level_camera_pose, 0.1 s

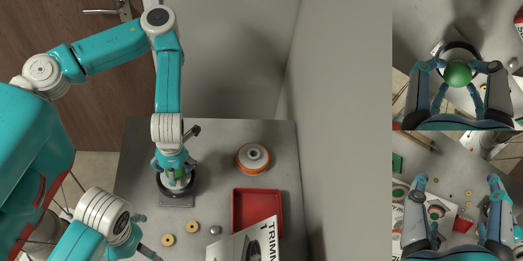R -170 800 223, 0 100 0, 36 0 93, 126, tips 0 -73 123, 72 0 123, 0 72 123, -72 0 123. L -94 949 484, -1 100 0, 100 1 -3, 57, tips 0 35 122, 35 0 123, 0 -35 123, -35 0 123. Camera 1830, -3 84 54, 100 4 0
R457700306500600500536500593126t500500500i500500500m500500500r500500500 L476737371499600500600501497057t500500500i500500500m500500500r500500500

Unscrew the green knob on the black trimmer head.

L476737371500600501584501446059i501500500r499500500
